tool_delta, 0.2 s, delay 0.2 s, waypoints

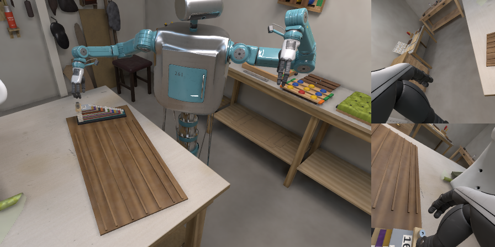R -539 737 1246, 0 100 0, -11 0 -99, 51, tips 15 13 124, 24 79 125, 6 80 125. L 396 427 930, 0 100 0, 23 0 97, 96, tips 15 12 123, 21 -106 124, 4 -106 125. Base. Camera 937, 3 59 81, 100 -5 0

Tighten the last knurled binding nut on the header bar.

R551466460500501500545t500476499i500526500m500526500 L500501500500500500500 B500500500
